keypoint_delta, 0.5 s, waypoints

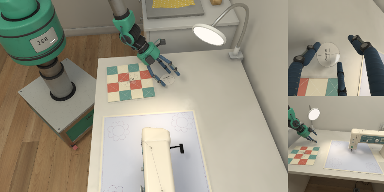R 92 899 765, 63 74 -24, 69 -67 -27, 89. Camera 951, -4 81 58, 100 5 0

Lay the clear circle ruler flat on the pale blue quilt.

R416478362498497484478502460
